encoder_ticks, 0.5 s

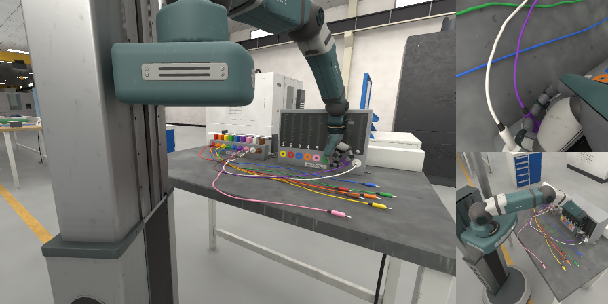R joints -45 78 56 34 -119, 562 457 44, 70 -4 -71, -67 31 -67, 2, tips 22 35 105, 19 58 108, 6 45 63. Torso joints 820. Base. Camera 128 -394 260, -5 98 -20, 100 5 0
1532,2932,2683,2431,692,2,22,35,105,19,58,108,6,45,63,820,0,0,2048

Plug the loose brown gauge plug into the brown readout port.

1533,2929,2692,2427,693,12,18,27,107,17,66,108,6,44,73,820,0,0,2048
